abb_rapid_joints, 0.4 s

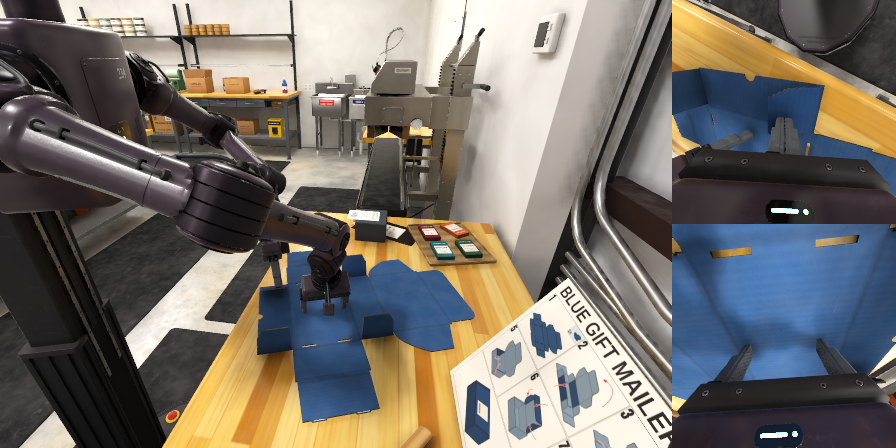R joints 70 18 -112 70 -41 4 51, 487 -9 18, -1 35 -94, -100 -2 0, 92. L joints 41 46 -80 104 -49 -25 128, 372 78 43, 8 -36 -93, 0 93 -36, 0. Torso joints 924. Base. Camera 414 -658 596, 14 88 -46, 99 -16 0
T_ROB_R: MoveAbsJ [69.8,17.8,-111.9,69.7,-41.2,3.8,51.4], vmax, fine, tool0;
T_ROB_R: g_MoveTo 91.5;
T_ROB_L: MoveAbsJ [41.4,46.2,-79.7,104.1,-49.2,-24.8,127.8], vmax, fine, tool0;
T_ROB_L: g_MoveTo 0.1;
Set_torso [924.1];
Set_base [0.0,0.0,0.0];

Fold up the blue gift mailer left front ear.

T_ROB_R: MoveAbsJ [69.4,17.4,-112.1,68.8,-40.9,3.9,51.3], vmax, fine, tool0;
T_ROB_L: MoveAbsJ [44.6,46.2,-79.8,117.1,-59.3,-45.3,140.8], vmax, fine, tool0;
T_ROB_L: g_MoveTo 20.5;
Set_base [0.1,0.1,0.0];
